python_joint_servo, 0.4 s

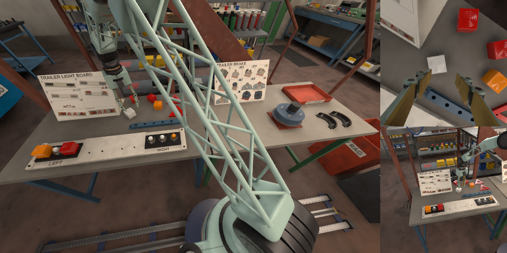R joints -34 46 82 1 53 10, 767 501 100, -2 0 -100, 40 -92 0, 69. Torso joints 111. Base. Camera 55 198 675, 63 -9 -77, -15 -99 0
arm.servo_j([-0.594, 0.809, 1.433, 0.010, 0.918, 0.177])
arm.gripper.move(0.069)
torso.move(0.111)
base.move(0.000, 0.000, 0.000)

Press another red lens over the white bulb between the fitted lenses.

arm.servo_j([-0.545, 0.968, 1.094, -0.005, 1.080, 0.077])
